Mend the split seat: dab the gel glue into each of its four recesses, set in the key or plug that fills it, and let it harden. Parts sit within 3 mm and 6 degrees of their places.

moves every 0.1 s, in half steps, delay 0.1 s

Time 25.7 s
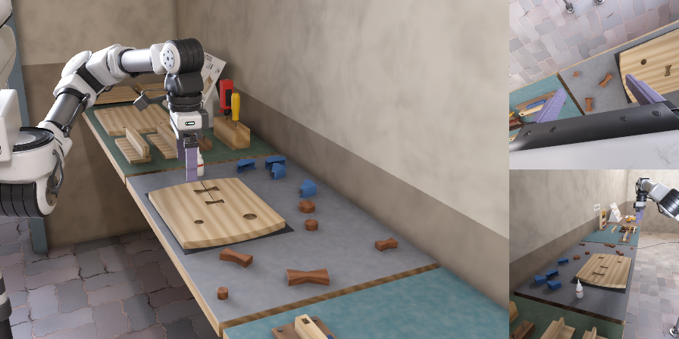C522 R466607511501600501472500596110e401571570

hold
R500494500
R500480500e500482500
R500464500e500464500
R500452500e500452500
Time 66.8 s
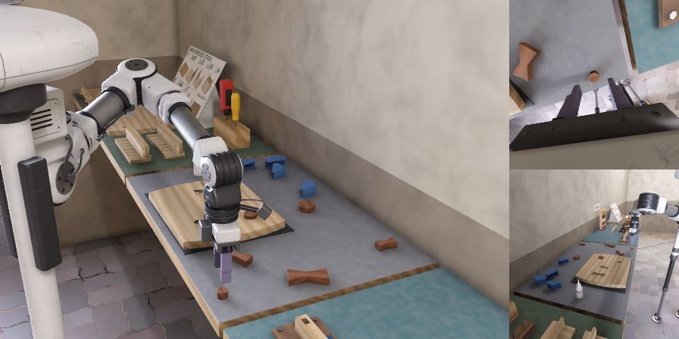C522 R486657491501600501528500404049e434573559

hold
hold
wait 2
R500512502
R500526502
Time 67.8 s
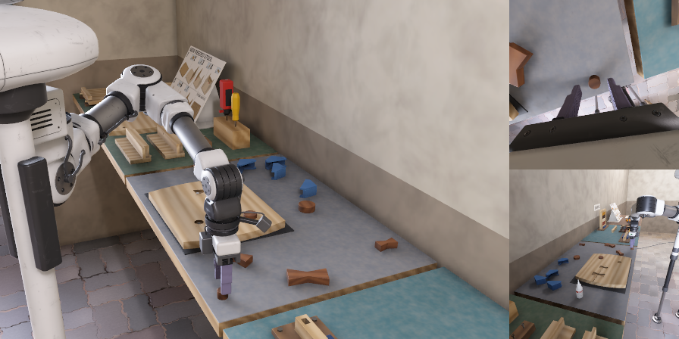C522 R486665491500600500528500404049e436577560

R500510500
hold
hold
R500500500
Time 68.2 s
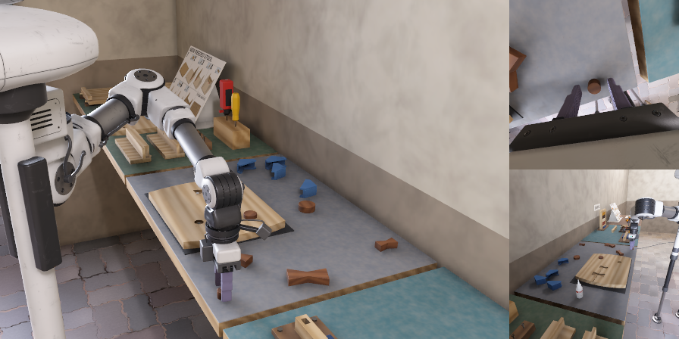C522 R486668491501600500528500404049e437579560

R500500500500500500470
hold
hold
R500498500
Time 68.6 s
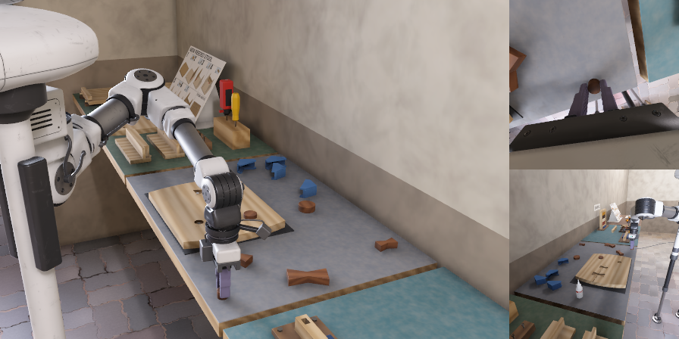C522 R486668491501600500528500404023e437579560

R500486502
R499472511500498500500
R489466540500490500500
R481470571500480500500
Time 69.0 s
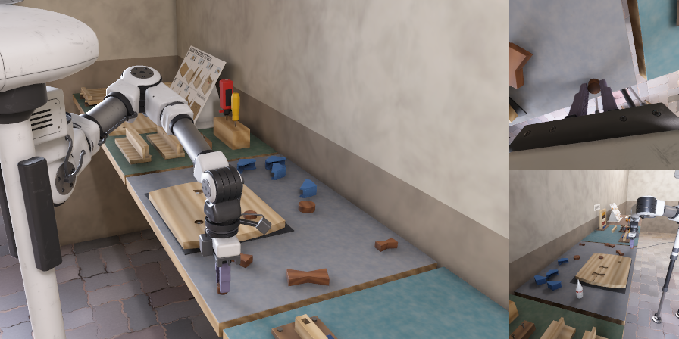C522 R486664493501600500529500404023e435577560

R474478595500472500500
R472486604500472502500
R473490606500472500500
R473488606502472500500
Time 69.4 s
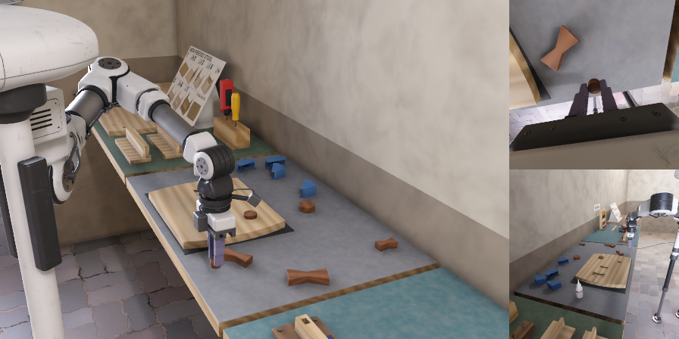C522 R481660512500600500546500411023e416573564

R471488606502470500500
R471488606500470502500
R470490604500470500500
R473488606502472500500
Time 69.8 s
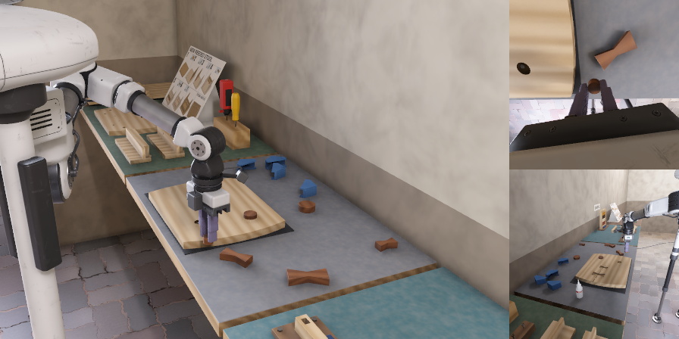C522 R475658534500600500564500423023e397571564

R473488606502472500500
R472488604500472502500
R473492598500472500500
R476498586500476500500
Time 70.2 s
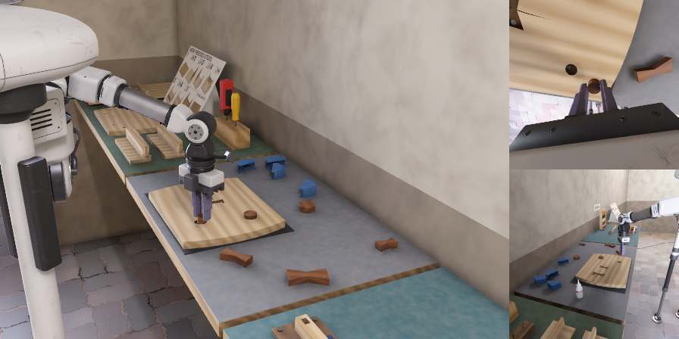C522 R469655555500600501578500437023e384570562

R485512555500484500500
R494522524
R500522506
R500514502
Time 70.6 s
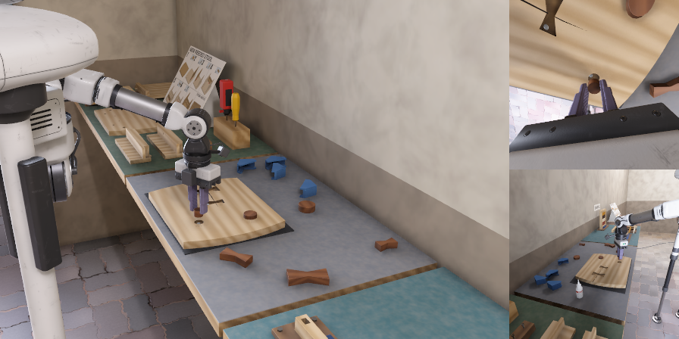C522 R466658565500600500583500445023e380572561

hold
hold
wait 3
R500504500
R500508500
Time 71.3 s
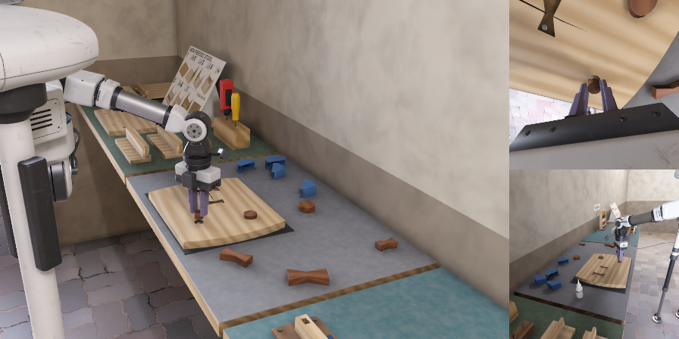C522 R466659565500600501583500445023e380573562

R500510500
R500512502502500501500
R500512502
R502512500
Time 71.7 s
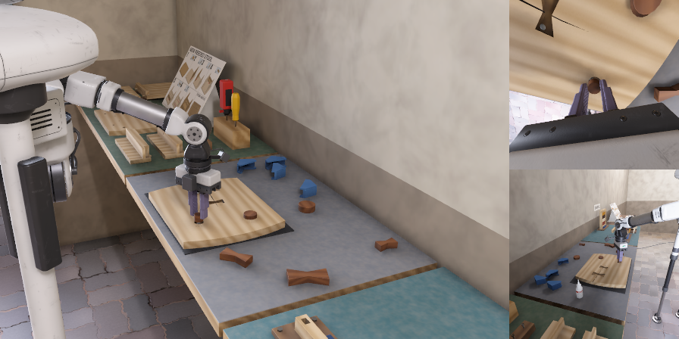C522 R466661565500600501583501445023e381574562

R501510498
R500510500
R498512500
R500512500
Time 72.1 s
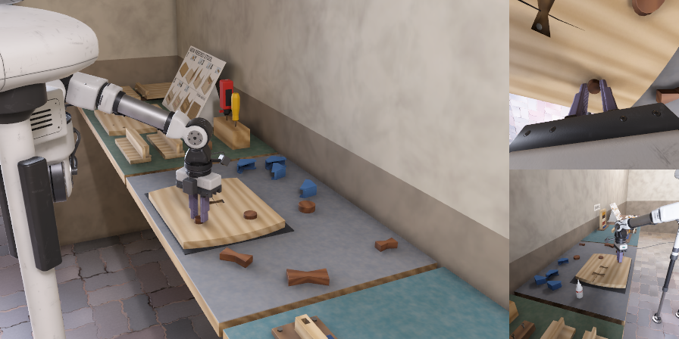C522 R466663565500600502583501445023e382575562

R500508500
R500506500
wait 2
R500504500500500500514
R500500500
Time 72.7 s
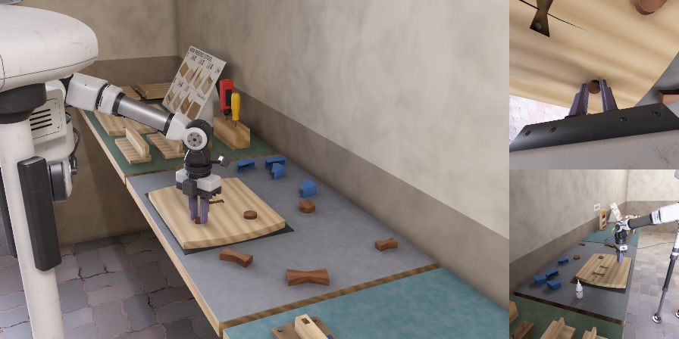C522 R466664565500600502583501445023e382575563

hold
R500496500
R501484498
R506470492500500500540
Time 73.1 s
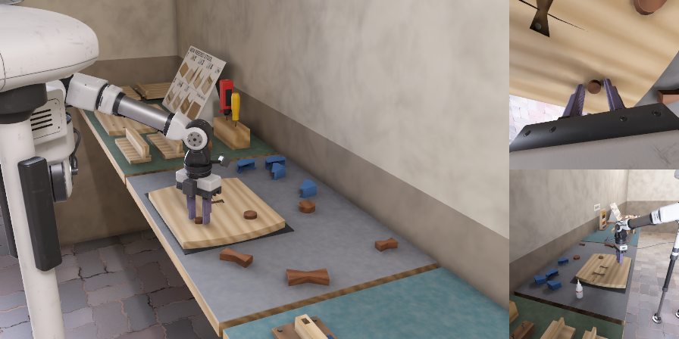C522 R466664565500600502583501445037e382575563

R524468465500498500540e519488501
R544474435500496500540
R557482416500496500532
R562488410500496500500
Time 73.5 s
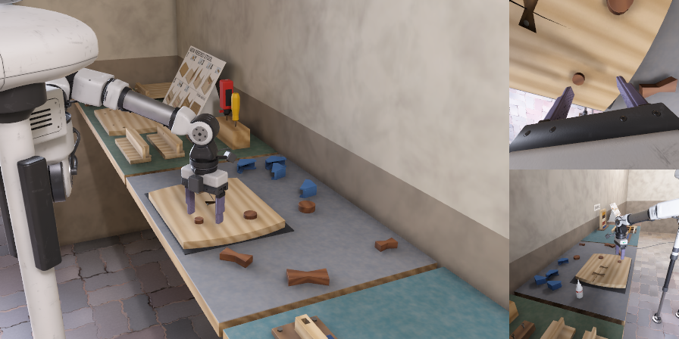C522 R472658556500600502584501446086e385572563

R562490408500496500500
R560492409498494499500
R557492414
R553494423500496500500
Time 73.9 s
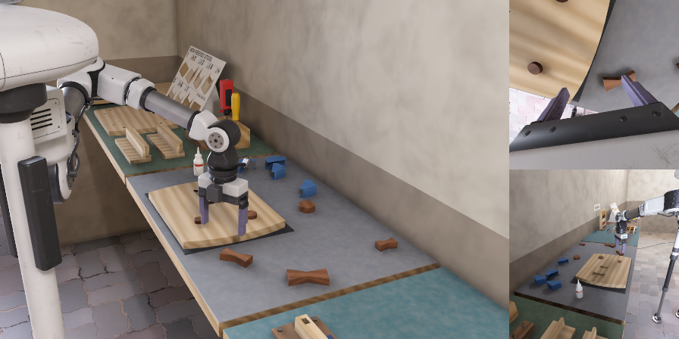C522 R485656538500600501586500449097e401570564

R538502445500498500500
R521510468
R507514488
R503512495
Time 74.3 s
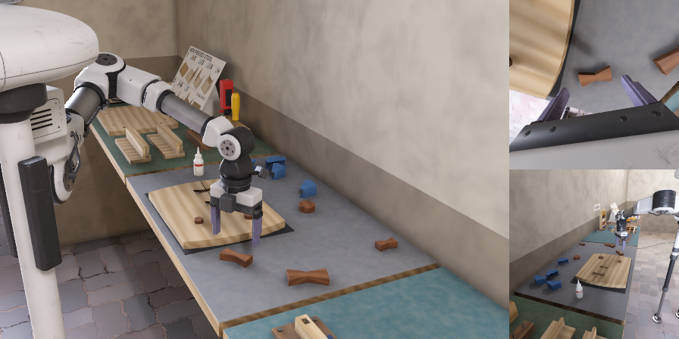C522 R492657528500600501587501450097e414570564

hold
hold
hold
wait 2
R500514502
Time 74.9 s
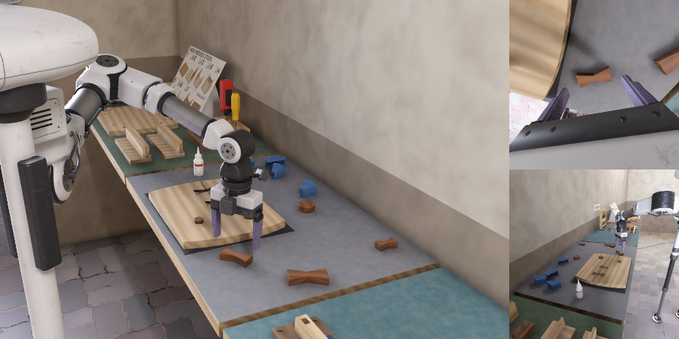C522 R492658527500600501587500450097e414571564

R500528502
R500540500
R498542500500500500482
R498534500
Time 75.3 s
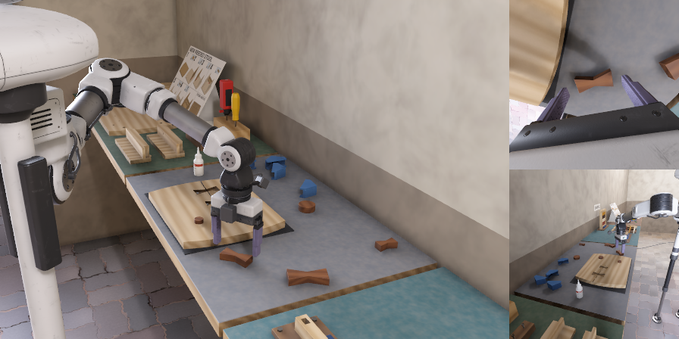C522 R492664528500600501587500450097e416574564

R500524500
hold
R500504500
hold
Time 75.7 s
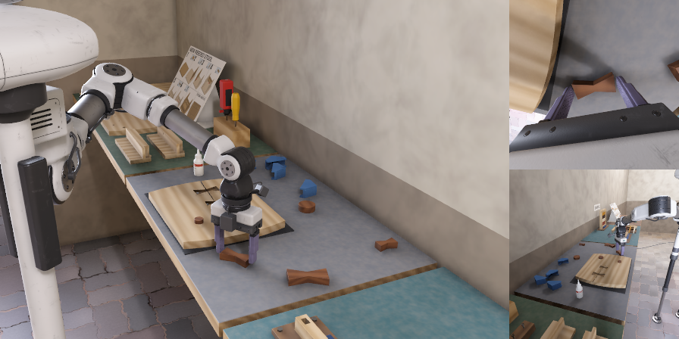C522 R492668528500600501587500450079e417577565

R500500500500500500479
hold
hold
hold
R500492500
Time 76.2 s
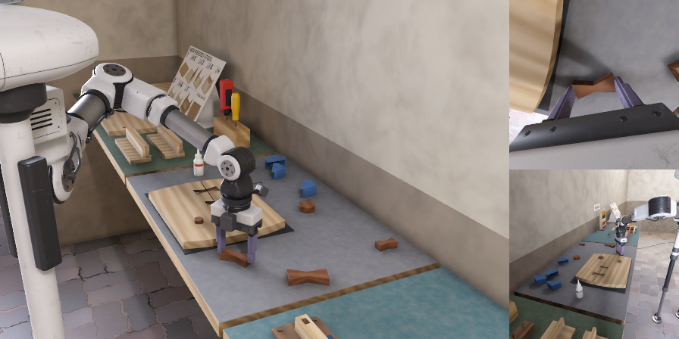C522 R492668528500600501587500450071e417577565

R500478500
R495460512500494500500
R489450532500486500500
R484454560500478500500
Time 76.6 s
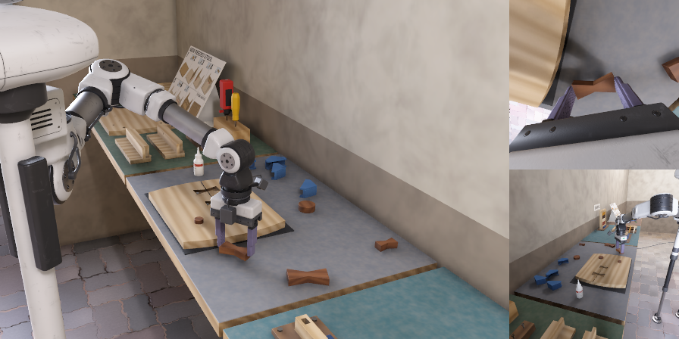C522 R491663529500600501588500452071e415574564

R478470586500472500500
R472486602500468500500
R469492607500468500500
R470490609500468500500
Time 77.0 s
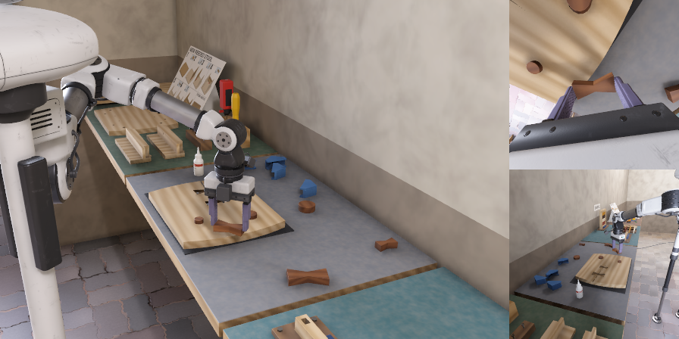C522 R486657547500600501596500471071e404571564

R471490608500468500500
R471490606500468500500
R471492606500468500500
R469490607502468501500
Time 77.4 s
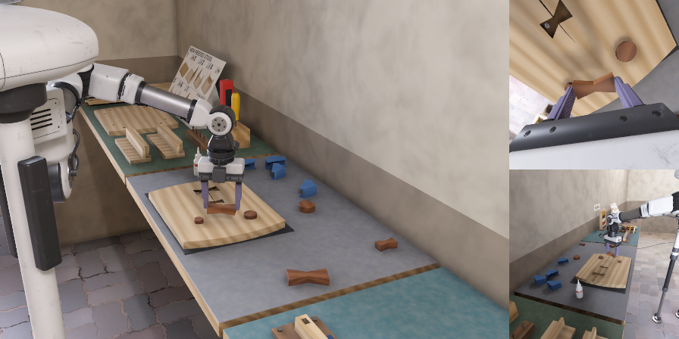C522 R480655569500600500600500493071e394571564

R469490607502468501500
R471490606502468500500
R471490606500468500500
R469490607500468500500
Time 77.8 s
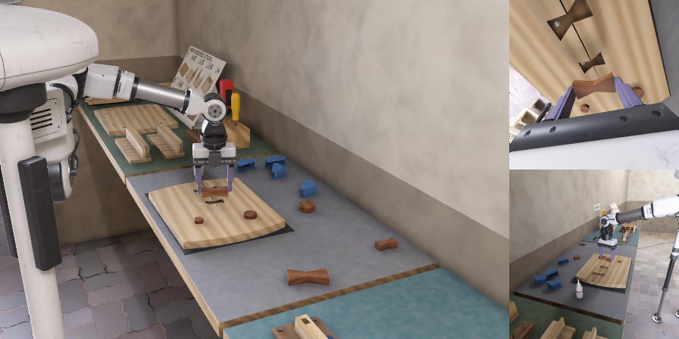C522 R474653590500600501599500516071e391572564

R471490606500468500500
R472500596502470500500
R480518575502472500500
R487532549502480500500
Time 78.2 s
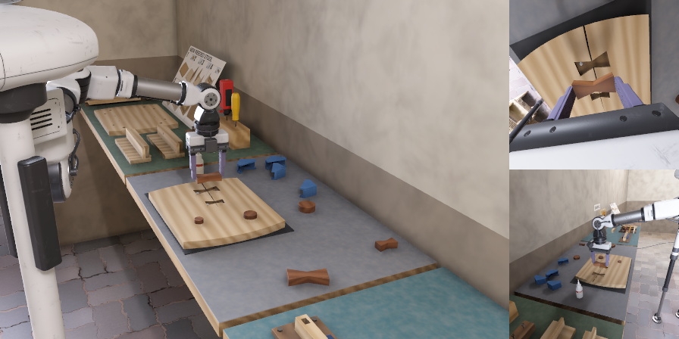C522 R468652611500600500593500537071e392575565

R495534522
R500528506
R500518500
R500510500
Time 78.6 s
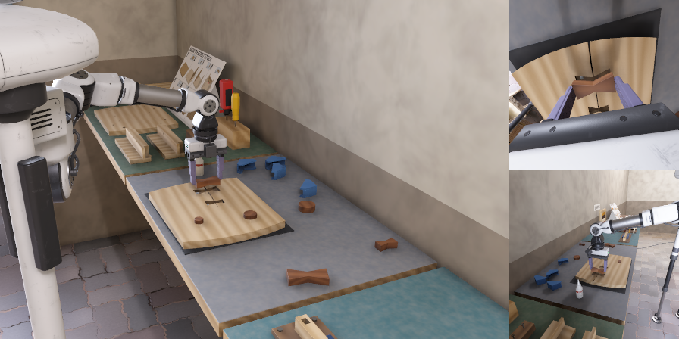C522 R467658615500600501590499543071e393579566

R500506498
hold
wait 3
R500502500
R500506502
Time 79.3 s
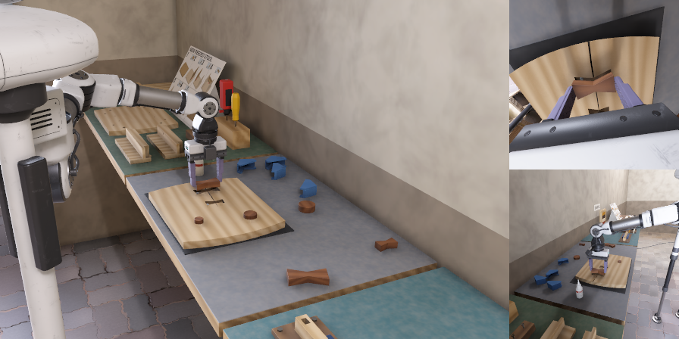C522 R466659615500600501590499543071e393580566

R500510502
R500510500
R500510500
R500510500
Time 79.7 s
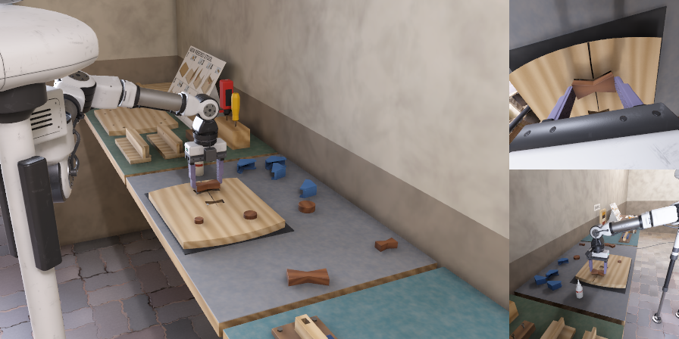C522 R467661615500600501590499543071e394581566

R500512500
R500510500
R500510500
R500510500
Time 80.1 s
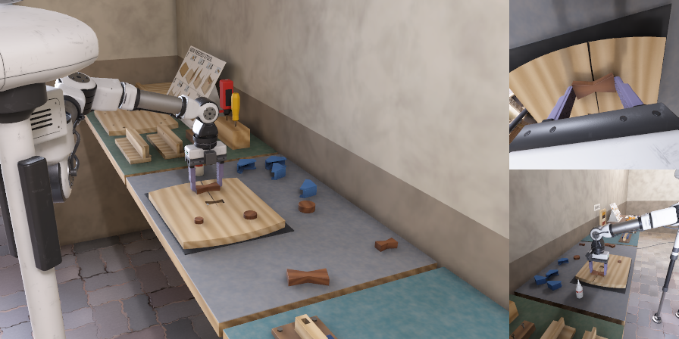C522 R466663615500600501590499543071e394582566

R500510500
hold
hold
R500502500500500500514
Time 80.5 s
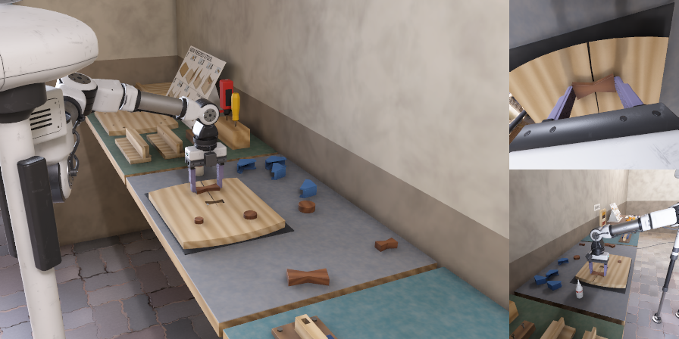C522 R466664615500600501590500543071e394583566

R500500500
hold
R500496500
R502484500
R505470497500504500500
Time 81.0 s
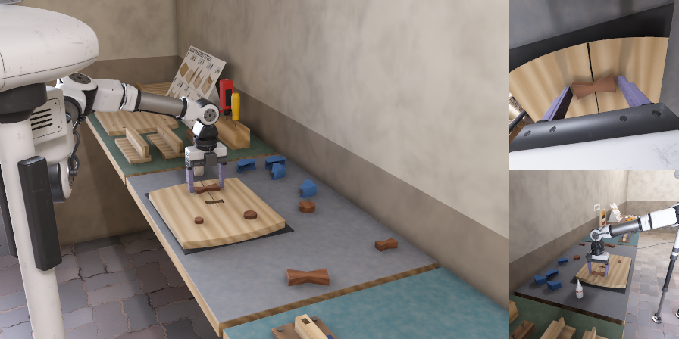C522 R466664615500600501590500543085e394583566

R513466493502530500500
R520472489502558500460
R527482485502576500460
R531486482500582500460
